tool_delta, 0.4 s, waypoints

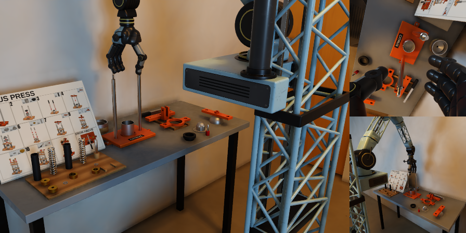R -193 314 1467, -1 100 0, -90 -1 43, 74, tips 0 -50 176, 30 47 178, 0 48 178, -30 47 178. Base. Camera 629, 0 34 94, 100 -1 0

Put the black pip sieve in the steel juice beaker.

R468425454500500500499t500500500i500500500m500500500r500501500 B500500500
